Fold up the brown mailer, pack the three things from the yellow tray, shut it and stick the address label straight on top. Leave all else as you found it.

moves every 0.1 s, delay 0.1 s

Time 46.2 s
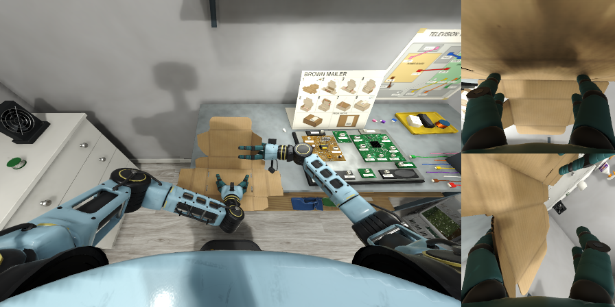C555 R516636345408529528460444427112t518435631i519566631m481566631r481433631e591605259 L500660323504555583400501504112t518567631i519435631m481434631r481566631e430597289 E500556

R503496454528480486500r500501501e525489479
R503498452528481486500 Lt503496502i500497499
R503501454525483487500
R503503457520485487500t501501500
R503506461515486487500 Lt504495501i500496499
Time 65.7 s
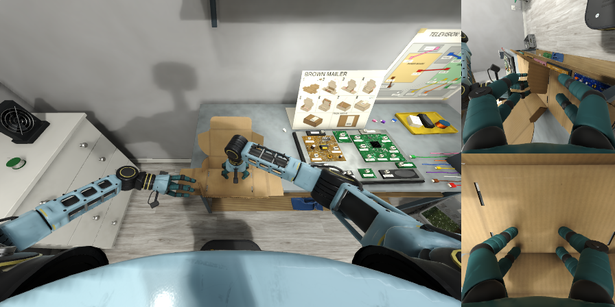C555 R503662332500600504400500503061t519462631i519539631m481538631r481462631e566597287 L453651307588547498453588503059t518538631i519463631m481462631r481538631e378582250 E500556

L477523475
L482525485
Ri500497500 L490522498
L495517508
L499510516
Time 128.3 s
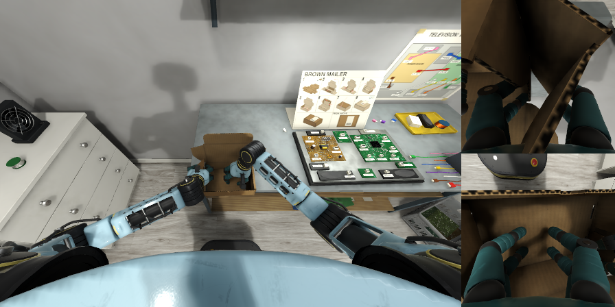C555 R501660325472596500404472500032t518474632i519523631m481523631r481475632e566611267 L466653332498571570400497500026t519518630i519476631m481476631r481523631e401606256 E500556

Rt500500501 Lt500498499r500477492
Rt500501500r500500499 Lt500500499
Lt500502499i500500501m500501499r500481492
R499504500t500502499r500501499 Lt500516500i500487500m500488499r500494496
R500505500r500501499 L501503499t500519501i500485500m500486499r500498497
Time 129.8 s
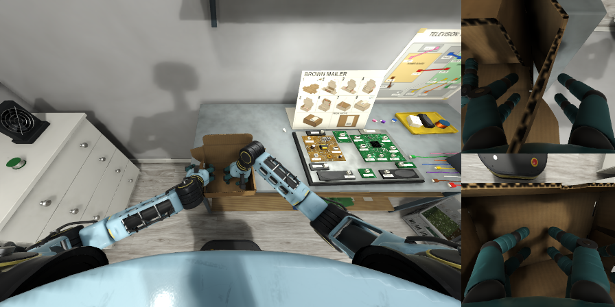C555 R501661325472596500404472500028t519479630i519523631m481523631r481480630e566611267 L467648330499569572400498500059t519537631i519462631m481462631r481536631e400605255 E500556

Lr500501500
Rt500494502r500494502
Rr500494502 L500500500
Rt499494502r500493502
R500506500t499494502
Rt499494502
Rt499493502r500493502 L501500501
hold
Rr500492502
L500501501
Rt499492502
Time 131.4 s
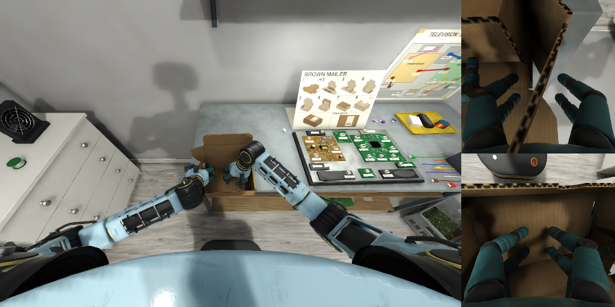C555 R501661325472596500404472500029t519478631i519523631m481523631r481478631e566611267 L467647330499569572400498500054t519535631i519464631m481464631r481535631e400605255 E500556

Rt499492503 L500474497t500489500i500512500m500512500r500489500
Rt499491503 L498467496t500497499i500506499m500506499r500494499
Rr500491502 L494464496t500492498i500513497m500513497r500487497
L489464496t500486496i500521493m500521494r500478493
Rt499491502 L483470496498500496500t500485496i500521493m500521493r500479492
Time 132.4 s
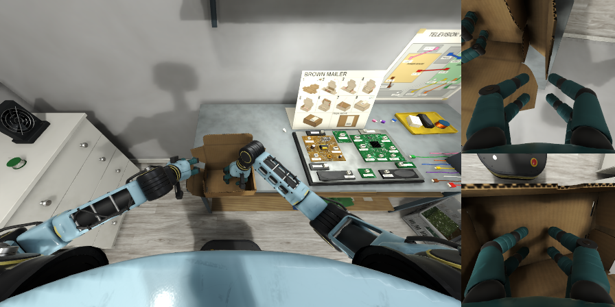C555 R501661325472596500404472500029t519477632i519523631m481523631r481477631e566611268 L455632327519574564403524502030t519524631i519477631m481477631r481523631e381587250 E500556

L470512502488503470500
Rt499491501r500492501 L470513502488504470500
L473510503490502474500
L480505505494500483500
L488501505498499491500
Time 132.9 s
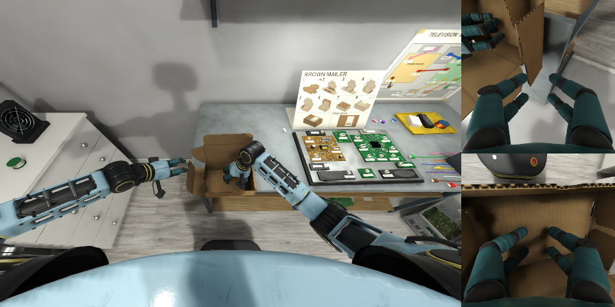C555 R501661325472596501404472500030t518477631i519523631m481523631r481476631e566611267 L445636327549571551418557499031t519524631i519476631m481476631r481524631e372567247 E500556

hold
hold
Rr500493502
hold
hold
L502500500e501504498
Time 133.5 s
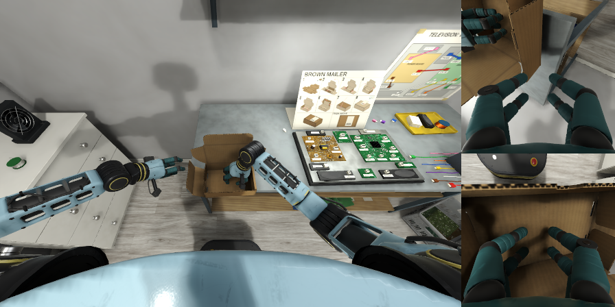C555 R501661325472596501404472500030t518477631i519523631m481523631r481476631e566611267 L444636328551569551420560499031t519524631i519476631m481476631r481524631e372566247 E500556

Le502509494
Rt500492502 Le503514490
Rr500494502 Le505520486
Le508526482
Le510528480
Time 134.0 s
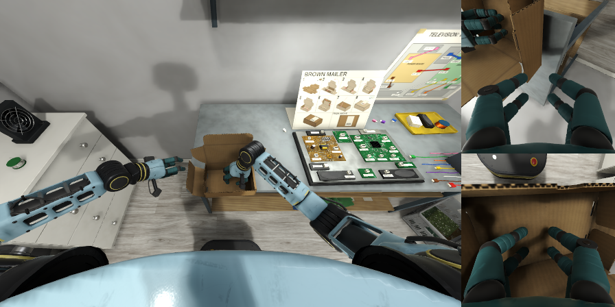C555 R501661325472596501404472500030t519477631i519523631m481523631r481477631e566611267 L444636328551569551420560499031t519524631i519476631m481476631r481524631e373571243 E500556

hold
hold
hold
hold
hold
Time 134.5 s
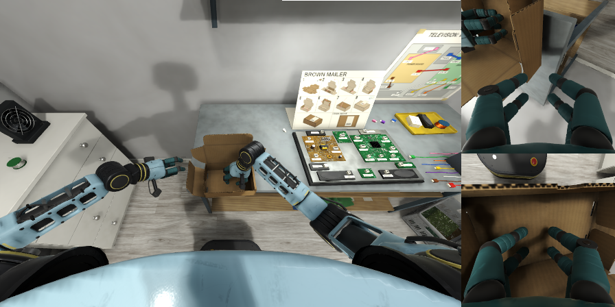C555 R501661325472596501404472500030t519477631i519523631m481523631r481477631e566611267 L444637328551570551420560499031t519524631i519476631m481476631r481524631e375577240 E500556

Rt499491503 L500510501497503493500e501502503
L498519502495506485500e504510504
L498526504493508479500
L500527505494508476500
L508525505496506476500
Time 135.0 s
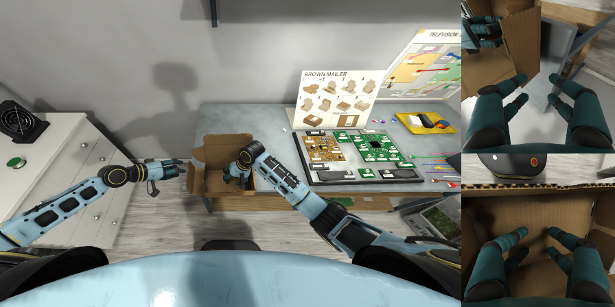C555 R501661325472596500404472500030t518477632i519523631m481523631r481477631e566611267 L443643328566562542432573499031t519524631i519476631m481476631r481524631e378583240 E500556

L515522504499504477500
L523517504502500481500
Rt500491501 L528511503503498486500
L531504503503497491500
L532499503501498494500
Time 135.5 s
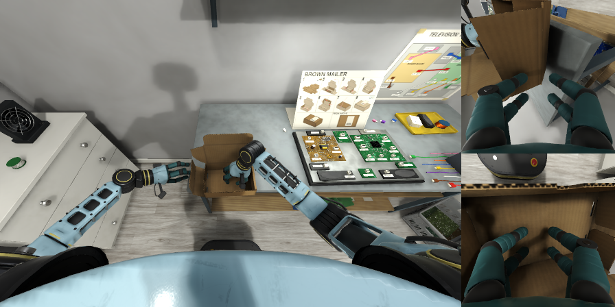C555 R501661325472596500404472500030t519477631i519523631m481523631r481477631e566611267 L452649329581543541453588501031t519524631i519476631m481476631r481524631e389598239 E500556

L531497504501499496500
Rr500494501 L530496504i500499500
L528496505500500503500
L525497504499499509500
Rr500495502 L521498503500498515500e485484520
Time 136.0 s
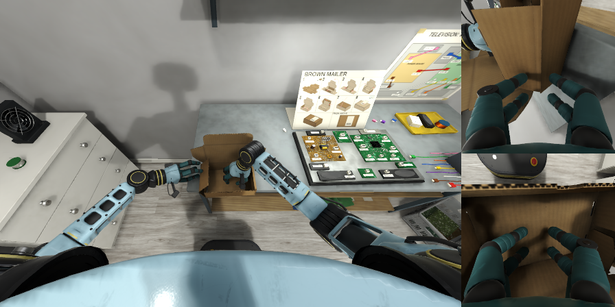C555 R501661325472596501404472500030t519477631i519523631m481523631r481477631e566611267 L463648331580543542453588501032t519524631i519476631m481476631r481524631e391600241 E500556

L517499502501496519500i500500501
L513498501503495520500
L510497500504495521500
L508498500504494521500
L507499501505493522500
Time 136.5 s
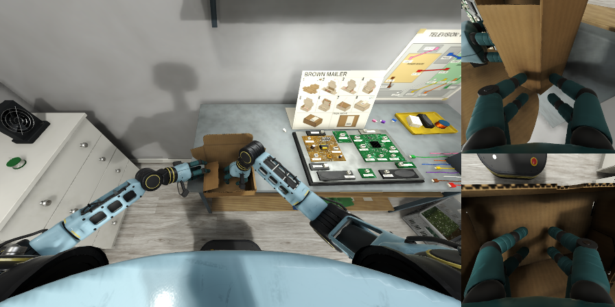C555 R501661325472596501404472500030t519477631i519523631m481523631r481477631e566611267 L468648331564561547431572500032t519524631i519475632m481476631r481524631e388597246 E500556

L506500502507492522500
L505501502509492523500
L504502501510492523500i500501499
L504503500510492523500
Rr500495501 L505504500510491523500
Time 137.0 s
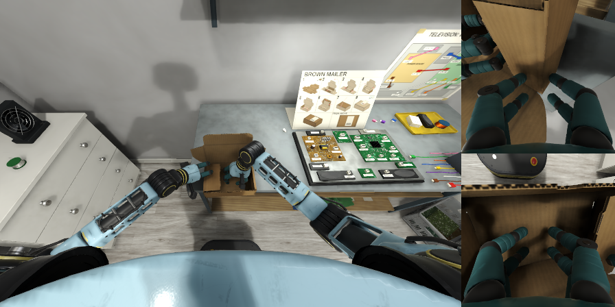C555 R500661325472596501404472500030t519477631i519523631m481523631r481477631e566611267 L470648331539570561412548500033t519524631i519475631m481476631r481524631e398606242 E500556

L505505499510492522500i500502500
L505506499511493520500i500502500
L504508499511494517500
L504511499510495515500
L503513499509496514500
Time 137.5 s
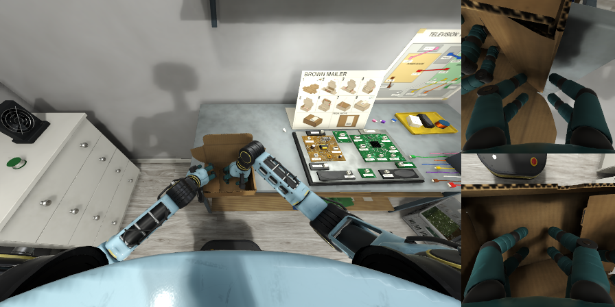C555 R500661325472596501404472500030t519477631i519523631m481523631r481477631e566611267 L471650331515566574403525497032t519524631i519476631m481476631r481524631e409612237 E500556

L503515499507497511500
L502517499505498508500
L501514499
L500510499501500503500i500502500
Rr500495502
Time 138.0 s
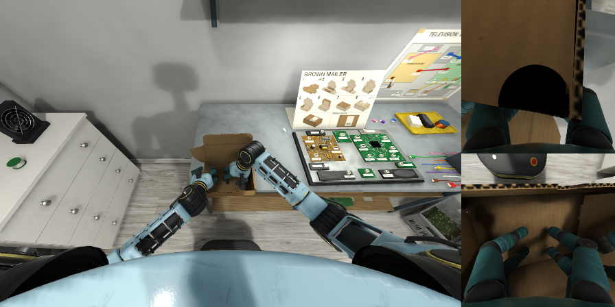C555 R500661325472596501404472500030t519477631i519523631m481523631r481477631e566611267 L472654331507561579401516496033t519524631i519475631m481476631r481524631e413614235 E500556

hold
Li500503500
hold
L498504500499500503500t500496500i500501500m500505500r500495500
Rt499490502 L496506500498500506500
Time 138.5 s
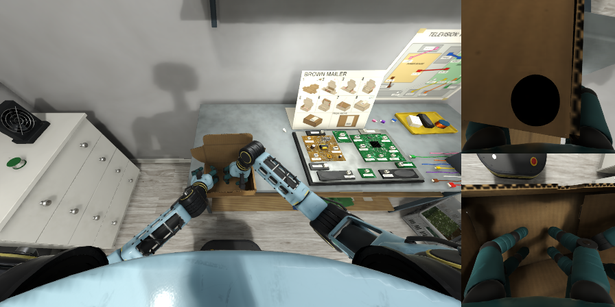C555 R500661325472596501404472500030t519477631i519523631m481523631r481477631e566611267 L472654331506561579401515497032t519523631i519475631m481477631r481523631e414614235 E500556

L495508500498500510500t500496500i500500499m500505500
L494509500498499512500t500495500i500501500m500505500r500496500
L495508500499499511500i500501500m500505500r500496500
Lt500496500i500501500m500505500r500496500
Lt500495500i500501500m500501500r500496500
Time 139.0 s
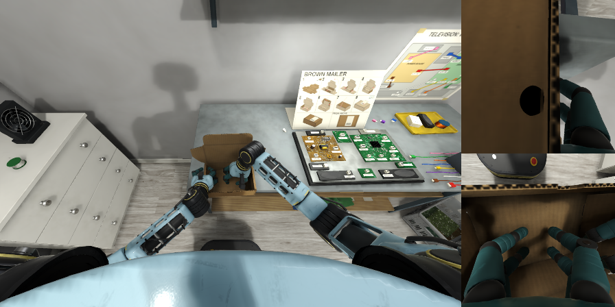C555 R500661325472596501404472500030t518477631i519523631m481523631r481477631e566611267 L470657331498562579400502496027t519516631i519473631m481483631r481516631e415615236 E500556

L499503500499500502500m500499500r500496500
Lt500495500r500496500
Rt500490503 Lt500495500r500496500
Lt500501500r500496500
Lt500501500r500496501
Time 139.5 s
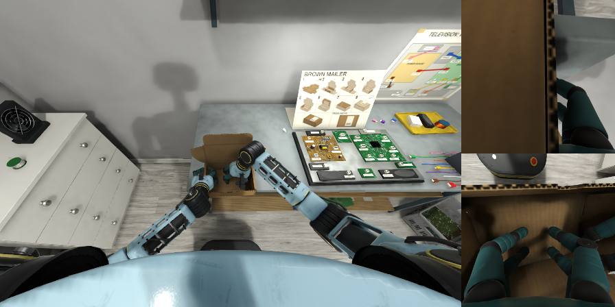C555 R500661325472596501404472500030t519477632i519523631m481523631r481477632e566611267 L470657331497562579400501496024t519512631i519472632m481482632r481511631e416615236 E500556

Rt500489502 Lt500498499m500502499r500500499
Lt500487494i500520494m500519492r500483491
Lt500476488i500537484m500535481r500468479
Rr500495501 Lt500471481i500546473m500543470r500460468
Lt500472482i500544475m500541471
Li500542476
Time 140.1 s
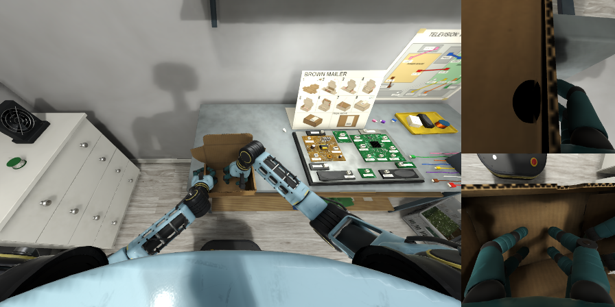C555 R501661325472596500404472500030t519477632i519523631m481523631r481477632e566611267 L469657331497562579400501496002t519506629i519488627m481488629r481506629e416615236 E500556

L502501499i500525486r500465471
hold
Rt500490501r500495500
Rr500496500
L502500500
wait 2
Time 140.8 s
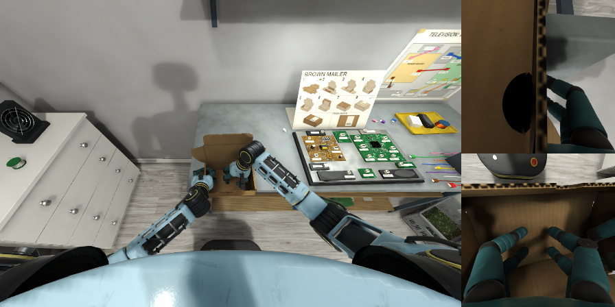C555 R501661325472596500404472500030t519476631i519523631m481523631r481476631e566611267 L469657331497562579400500496003t519506629i519487628m481487629r481506629e416615236 E500556

Rt500491502
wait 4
Rr500497502 Lt499478486i500522489m500536476r500467475
Lt499483490i500513494m500529483r500474482
Rt500491503 L503502499500500501500t500487494i500507498m500523488r500479488
L503504500500500502500t500489495i500502500m500520491r500483491
L504507500501500503500t500491496i500500501m500517492r500486492
L504509500501500504500t500492496i500498500m500515493r500487493
L504512500500500504500t500493497i500497500m500513494r500489494
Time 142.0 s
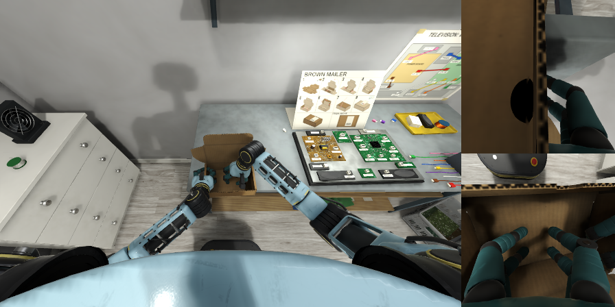C555 R501661325472596501404472500030t519477632i519523631m481523631r481477632e566611268 L469657331495560580400497496006t518507629i519485629m481487630r481507630e417615236 E500556

L504514500500500504500t500494498i500497500m500512495r500490495
L504517500500500503500t500495498i500504498m500510496
Rt499492501 L504518500501500503500i500504499m500510497r500491496
Rr500498500 L504518500t500495498i500503499m500509497
hold
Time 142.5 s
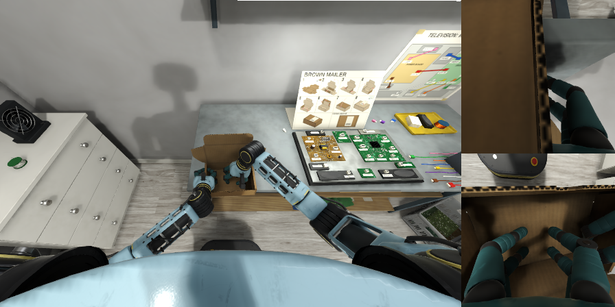C555 R501661326472596501404472499030t518476631i519523631m481523631r481476632e566611268 L470659331493562578400493497006t518507629i519485628m481488629r481509630e418616238 E500556

Lt501495498i500501500r500490496
Rt500492502
R501501503500500500500 L501501502500500500500m500507498
L501501503
hold
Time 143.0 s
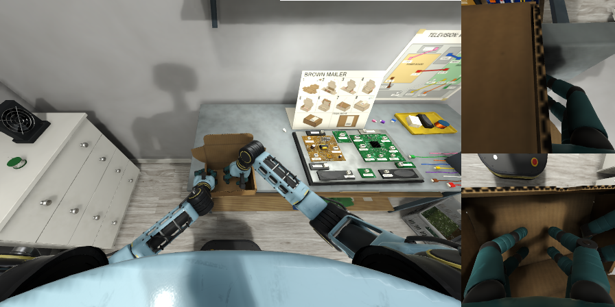C555 R501660325473596500404473500031t518476631i519523631m481523631r481476631e566611268 L470659330494566575400493499007t519508630i519485629m481489629r481510630e418615238 E500556

R502502501r500499500 Lm500507497
Rt500494501r500501500
Lt500493497i500504498m500511495r500487494
R504503500500499503500t500495501 L502502503502499496500t500488493i500514493m500521489r500478488
R507504502500498505500r500501500 L503502506503499493500t500484491i500521490m500526485r500473484
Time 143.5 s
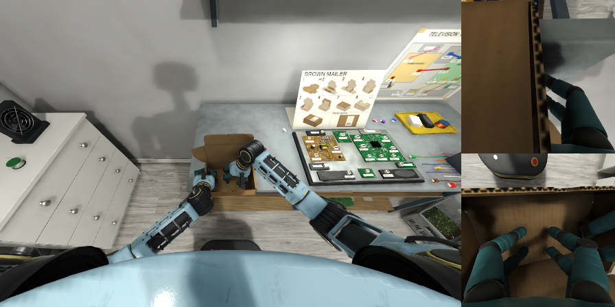C555 R501660325472596500404472499032t519475632i519523631m481523631r481476631e566611267 L470659331494564576400494498005t519506629i519486628m481488629r481509630e418615237 E500556

R508505508t500496501 L504501514503500493500m500527484r500473483
R508505515500500503500 L503501521502501496500i500518491r500474484
R506505523 L503501529502502498500m500526485
R505505529500502501500t500494501 L502501534
R504504532t500493501r500499500 L502500537502502499500
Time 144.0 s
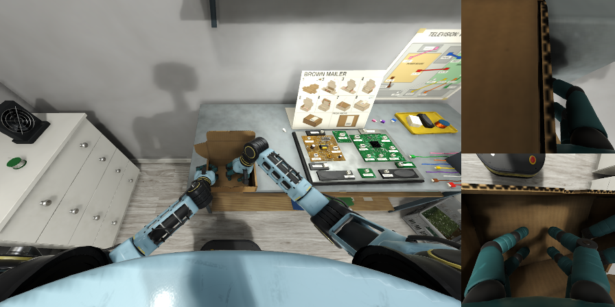C555 R503661332468595500405468499028t519478631i519523631m481523631r481478631e566609271 L471659339499564576400499500003t519507629i519487628m481487630r481507630e419616243 E500556

R503504531500502500500 L502500536
R502504523t500492501 L502500527
Rt500491502r500498501
Rr500497501
hold
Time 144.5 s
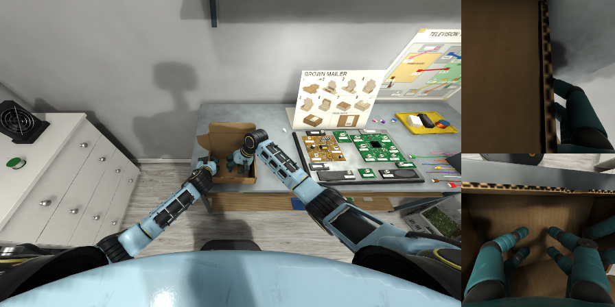C555 R504661340468595500405468501029t519478631i519523631m481523631r481478631e563607276 L472659347500565576400499502003t519507629i519487628m481487630r481507630e421616249 E500556

Rt500491502 Lm500528484r500476485
R501504500
Rr500497501 B500498502
B500490507
B501480514
Rt500491501 B502469522
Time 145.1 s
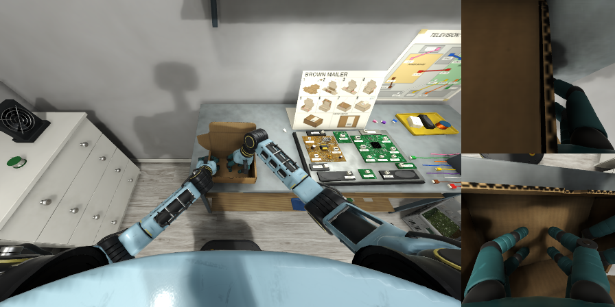C555 R504661340469595500405469501029t519478631i519523631m481523631r481478631e565607276 L473659348501565576400499502004t519507629i519487628m481487630r481507630e424616249 E500556

B502459528
B502451533
Rt499491502r500496501 B503445538
B504440542
L500500501502499499500 B504436545
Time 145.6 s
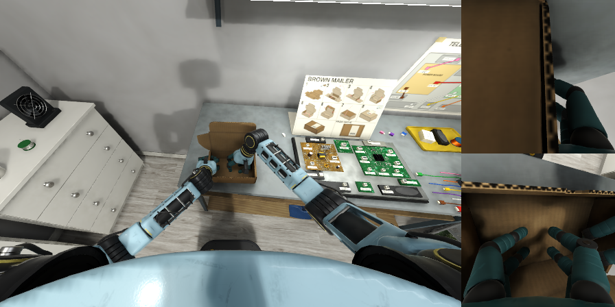C555 R504661340468595500405468501030t518477631i519523631m481523631r481478631e566607277 L473659348501564576400499502004t519507629i519487628m481487630r481507630e425616249 E500556

Rt500491502 B504434546
B504435546
B504437544
L500500500 B504440542
Rr500496502 B503446538
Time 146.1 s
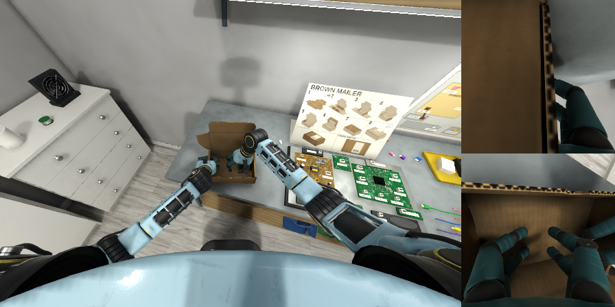C555 R503661340468595500405468501030t518477631i519523631m481523631r481478631e565606277 L472659348501565576400499502004t519507629i519487628m481487630r481507630e423616249 E500556

Rr500495502 Lm500529483r500477486 B502454533
B502462527
Rt500491502 B502471520
B501481513
hold
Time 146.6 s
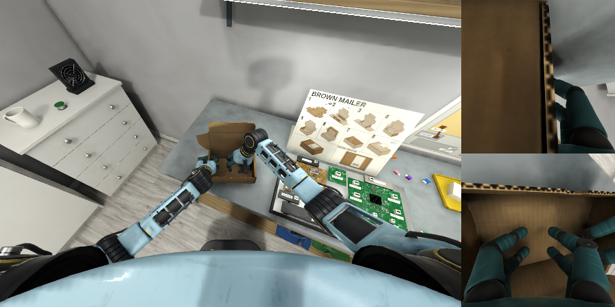C555 R503660340468595500405468501030t518477631i519523631m481523631r481478631e562606276 L472659348501565576400499502004t519507629i519487628m481487630r481507630e420616249 E500556

hold
Rr500494501
Rt500492502
hold
Rt500493502
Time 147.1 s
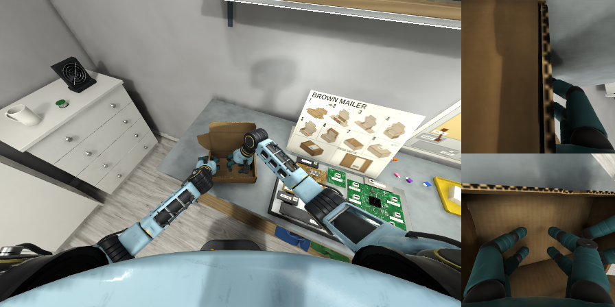C555 R504660340469595500405469501031t518476631i519523631m481523631r481477632e563606276 L473659348501565576400499502004t519507629i519487628m481487630r481507630e421616249 E500556

hold
Rt500493502
Rr500495500
Rt501494501
Rr500496500
Lt499484492i501517492m501529482r501477486
Rr500497501
hold
R500500500500500500500 L501499501500500500500t500491496i500510496m500517492r500487494
Rr500498501 L502497504t500499500i500501500m500502500r500499500
R500499500 L503497505501499499500t500502500i500498500m500498500r500502500
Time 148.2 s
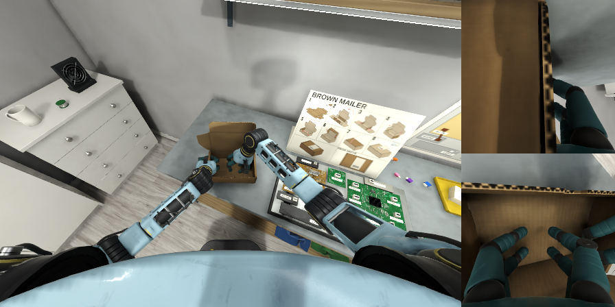C556 R504660340469595500405469501031t519476631i519523631m481523631r481475631e563606276 L473659348501565576400499502004t518507630i519486628m481487630r481507630e421616250 E500556

R502499501t500495501 L502497505t500504500i500496500m500496500r500504500
R503498501t500497501r500500501 Lt500512500i500490501m500491500r500513500
R504497502r500501500 Lt500519500i500484502m500484500r500517500
R503497502t500499500r500503499 Lt500514501i500487502m500489501r500514501
Rt499501499 Li500495502m500496501r500509501
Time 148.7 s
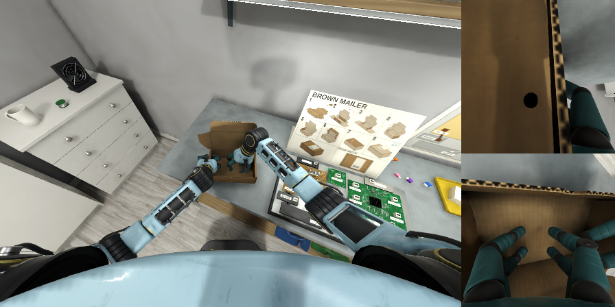C556 R505660340469595500405469501035t519472633i519523631m481523631r481474632e563606276 L473658349501564576400500501033t518523630i519474630m481474630r481521630e422616250 E500556

Rt500504499 Li500501501
Rt500504499 Lr500502500
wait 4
L500499498
R501500499
hold
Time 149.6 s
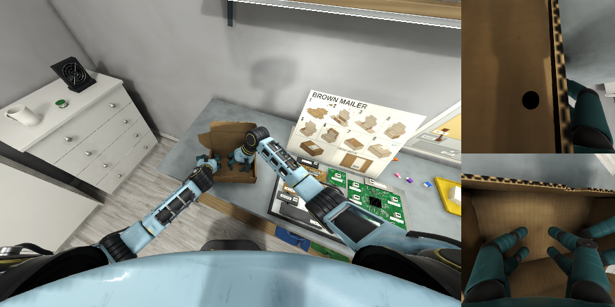C556 R505659341469595500405469501030t519477631i519523631m481523631r481477631e563606276 L473658349501564577400500501037t518527631i519473631m481473631r481527631e422616250 E500556

hold
hold
R500491499 L500489499
R500482499 L500477499
R500476499 L500468499
R500472499 L500464499
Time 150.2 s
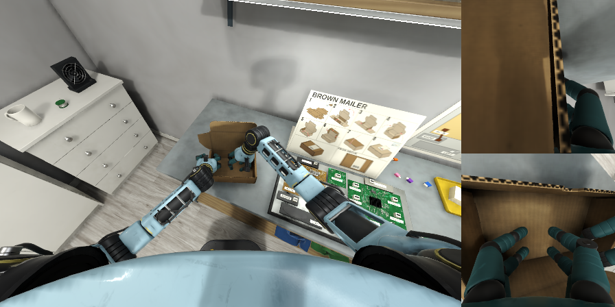C556 R505656341469595500405469501030t519477631i519523631m481523631r481477631e564606276 L473654348501564576400500501037t518527631i519473631m481473631r481527631e421615250 E500556

R502465499 L500461498
R506458499 L499459498499501500500
R513462499500500499500 L496464497491502497500
R520470499 L494473496481502494500
R527482499 L492485494474503492500
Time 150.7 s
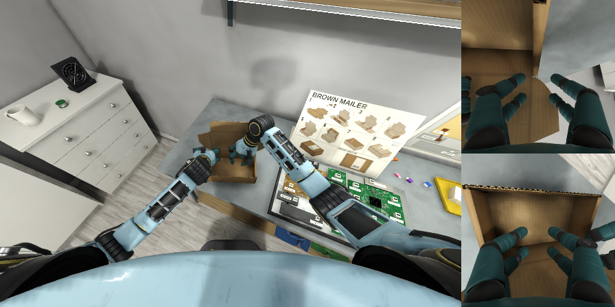C556 R508642341469595501405469501030t519477631i519523631m481523631r481477631e567604278 L472639348502568573400502502037t518527631i519473631m481473631r481527631e419614254 E500556

R531491499500500499500 L492493493470504491500
R534496499500500498500 L491498492469505491500
R535498499 L491499492469505490500
R536499499 L490501492469505490500
R535499499499500499500 L490501492469505490500
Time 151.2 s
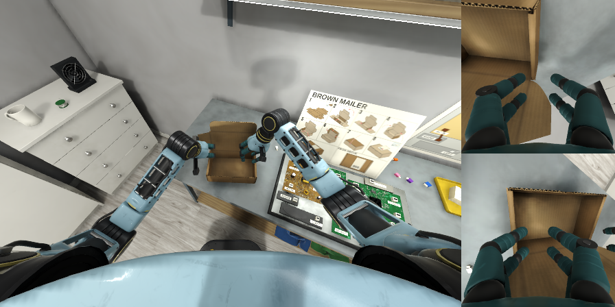C556 R520639340471596501404471501030t519477631i519523631m481523631r481477631e576603275 L469638345515590540401514504037t518527631i519473631m481473631r481527631e420611263 E500556

R535499499 L490501492468505490500
R533499499500500498500 L491501492470505491500
R524499499 L494500494478503493500
L497500496
R505500499
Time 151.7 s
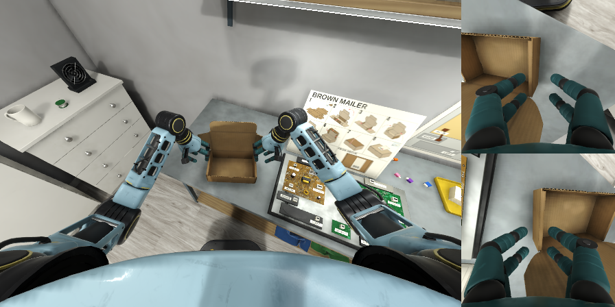C556 R533639340472596501404472501030t519477631i519523631m481523631r481477631e582602273 L466638341527596503404527502037t518527631i519473631m481473631r481527631e422608272 E500556

hold
hold
hold
B499499501
B496494502
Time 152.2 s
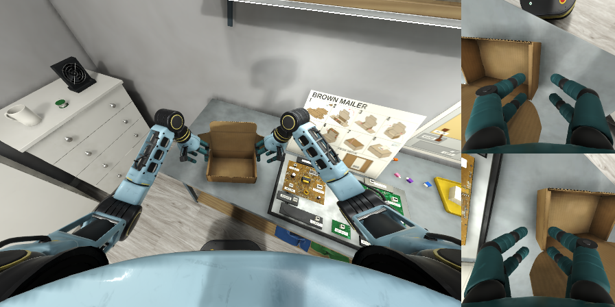C556 R534639340473596501404473501030t519477631i519523631m481523631r481477631e582602273 L465639341528596500404528501037t518527631i519473631m481473631r481527631e423607272 E500556

R500499498 B492488505
B487482508
B483476510
B480470513
B476465516
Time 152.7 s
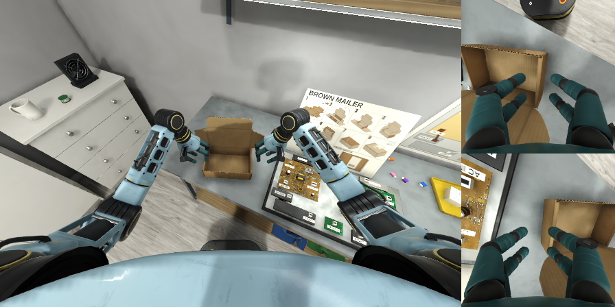C556 R534639340473596501404473501030t519477631i519523631m481523631r481477631e583602272 L466639341528596500404528501037t518527631i519473631m481473631r481527631e423607272 E500556

B472460517
B470456519
B468452521
L501499499 B465448523
B463445524
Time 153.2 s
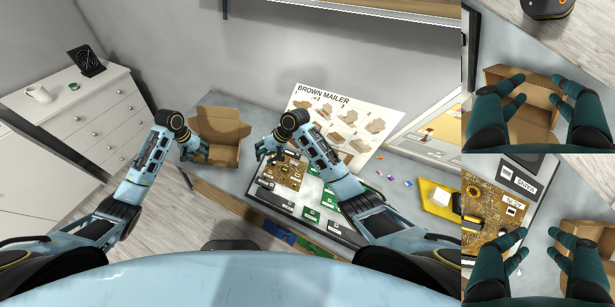C556 R534639340473596501404473501030t519477631i519523631m481523631r481477631e583602272 L466639341528596500404528501037t518527631i519473631m481473631r481527631e423607272 E500556

B462444524
B461442525
B460441525
B460441525
B461442525
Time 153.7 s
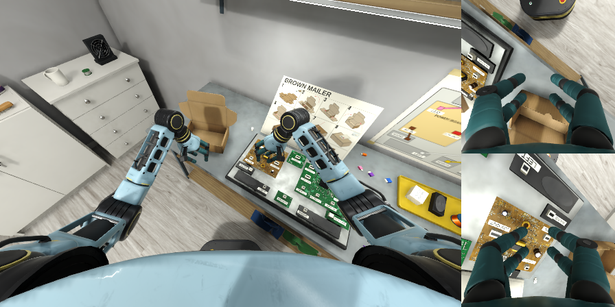C556 R533639340473596501404473501030t519477631i519523631m481523631r481477631e582602273 L465639341528596500404528501037t518527631i519473631m481473631r481527631e422607273 E500556

B462443525
B463445524
B464448523
B466451521
B469455519
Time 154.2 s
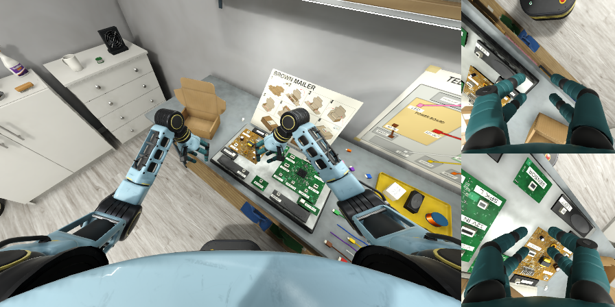C556 R533639340473596501404473501030t519477631i519523631m481523631r481477631e582602273 L465638341528596500404528501037t518527631i519473631m481473631r481527631e422607273 E500556

B472459518
B476464516
B479470513
B483475511
B487481509
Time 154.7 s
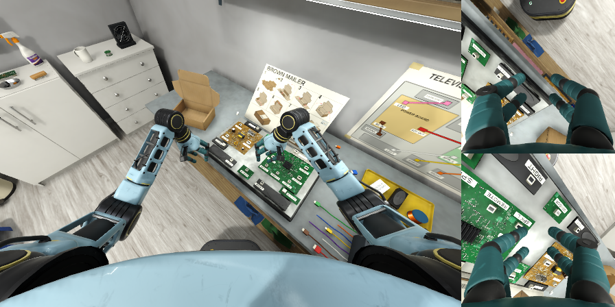C556 R533639340473596501404473501030t519477631i519523631m481523631r481477631e581602273 L465639341527596500404527501037t518527631i519473631m481473631r481527631e422607273 E500556

B491487506
B495493503
hold
hold
hold
